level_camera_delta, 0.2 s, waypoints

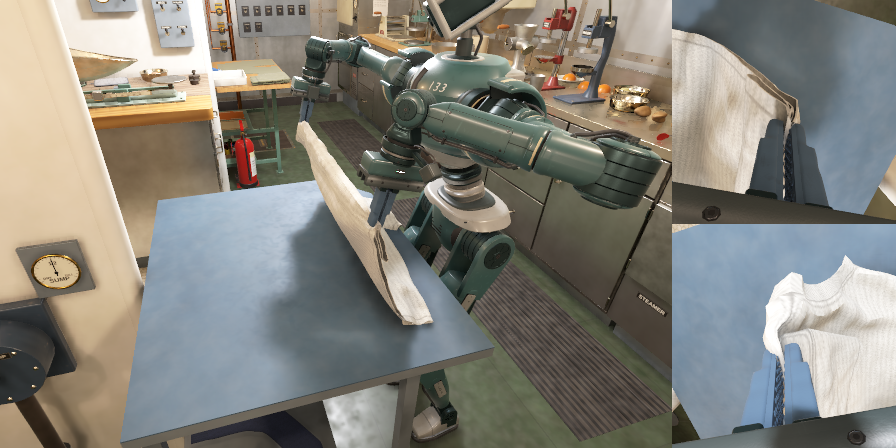R -99 390 1251, -23 97 -8, 93 25 28, 4. L 75 391 654, -25 96 -8, -93 -27 -27, 4. Base. Camera 1490, 0 52 85, 100 0 0

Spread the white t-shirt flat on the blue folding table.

R486511497501500500502 L487510496500500499496
